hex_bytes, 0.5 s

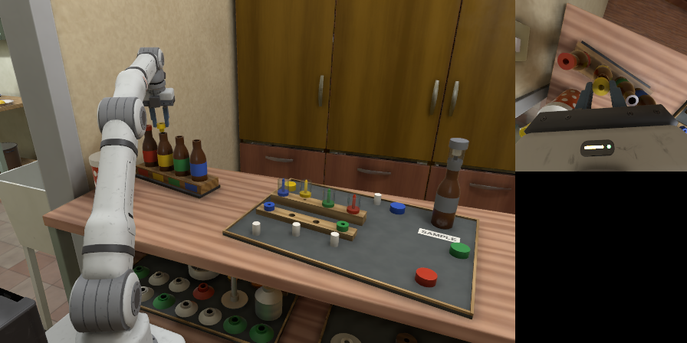R -342 315 1223, -1 98 19, 100 0 5, 30. Base. Camera 1662, 0 38 93, 100 1 0

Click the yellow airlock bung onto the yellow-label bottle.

7E9824877800800800FFA800800800
